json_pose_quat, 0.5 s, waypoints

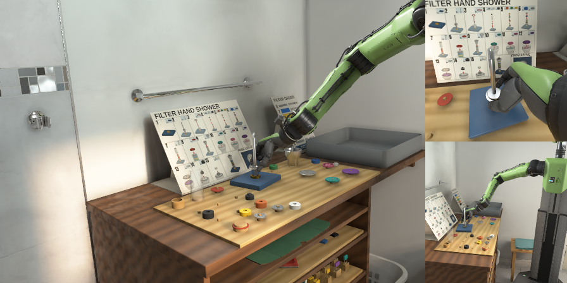R 357 -606 69, 56 -1 -83, 0 -100 0, 21, tips 15 21 124, 15 71 125, 6 44 66, -10 41 58. Base. Camera 914 514 427, -33 -92 -21, -93 35 -6
{"arm": {"position": [0.357, -0.606, 0.069], "rotation": [0.003, 0.956, 0.000, 0.294], "gripper": 0.021, "thumb": [0.015, 0.021, 0.124], "index": [0.015, 0.071, 0.125], "middle": [0.006, 0.044, 0.066], "ring": [-0.010, 0.041, 0.058]}, "base": [0.000, 0.000, 0.000]}

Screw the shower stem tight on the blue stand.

{"arm": {"position": [0.359, -0.605, 0.069], "rotation": [0.109, 0.889, -0.349, 0.275], "gripper": 0.006, "thumb": [0.017, 0.050, 0.115], "index": [0.019, 0.042, 0.115], "middle": [0.006, 0.045, 0.063], "ring": [-0.010, 0.042, 0.056]}, "base": [0.000, 0.000, -0.001]}
